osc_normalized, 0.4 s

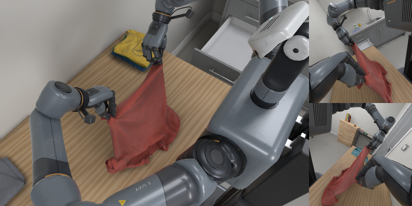R 414 -106 1144, -22 5 -97, 4 100 4, 0, tips 12 43 122, 23 46 123, 6 54 127, -13 48 121. L 413 164 1141, -20 -6 -98, -6 100 -5, 0, tips 13 -37 124, 24 -49 124, 6 -52 126, -13 -48 121. Base. Camera 79 460 1864, 28 -47 -83, -82 -57 4

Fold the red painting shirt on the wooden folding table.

[-0.002, 0.003, 0.025, 0.000, 0.000, 0.000, 1.00, 0.000, 0.000, 0.000, 0.000, 0.000, 0.000, 0.000, 0.000, 0.000, 0.000, 0.000, 0.000, 0.002, -0.001, 0.022, 0.000, 0.000, 0.000, 1.00, 0.000, 0.000, 0.000, 0.000, 0.000, 0.000, 0.000, 0.000, 0.000, 0.000, 0.000, 0.000, 0.000, 0.000, 0.000]
